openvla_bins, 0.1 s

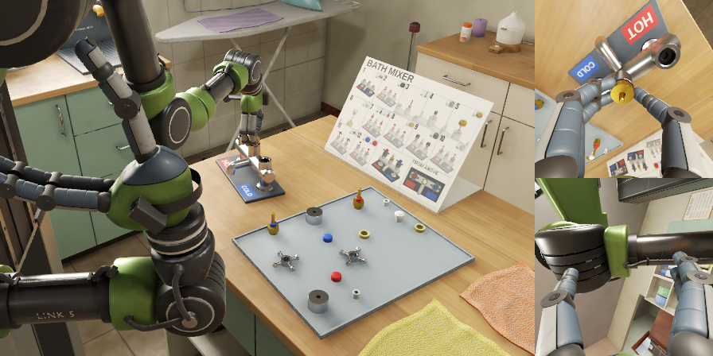R -192 -51 465, -72 -56 -41, -69 64 33, 126, tips 0 -75 146, 12 74 147, -12 74 147. L -36 -109 1468, 1 86 52, 29 -50 82, 22, tips 0 20 145, 12 -19 146, -12 -20 146. Base. Camera 1666, 0 -85 -53

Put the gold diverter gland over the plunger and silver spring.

128 128 128 128 128 128 255 128 128 128 128 128 128 128 128 128 128 128 128 130 121 125 44 128 131 129 128 125 129 128 125 129 128 128 128
